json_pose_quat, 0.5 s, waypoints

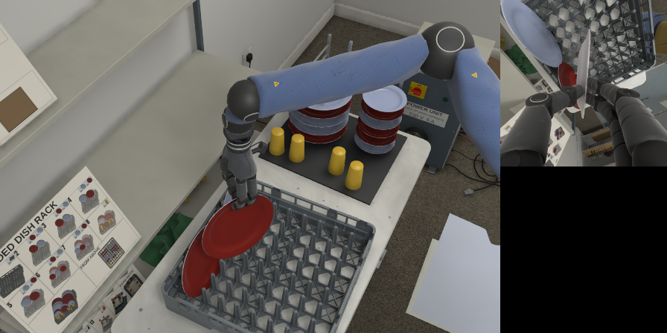R 837 2 1108, -9 12 -99, -98 17 10, 0, tips 0 -10 175, 15 10 178, -15 9 178. Base. Camera 168 545 2219, 50 -43 -75, -67 -74 -1
{"arm": {"position": [0.837, 0.002, 1.108], "rotation": [0.005, -0.640, 0.765, 0.073], "gripper": 0.000, "thumb": [0.000, -0.010, 0.175], "index": [0.015, 0.010, 0.178], "middle": [-0.015, 0.009, 0.178]}, "base": [0.000, 0.000, 0.000]}

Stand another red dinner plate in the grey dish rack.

{"arm": {"position": [0.838, 0.095, 1.088], "rotation": [0.018, -0.821, 0.569, 0.041], "thumb": [0.000, 0.011, 0.164], "index": [0.015, -0.011, 0.167], "middle": [-0.015, -0.013, 0.167]}}
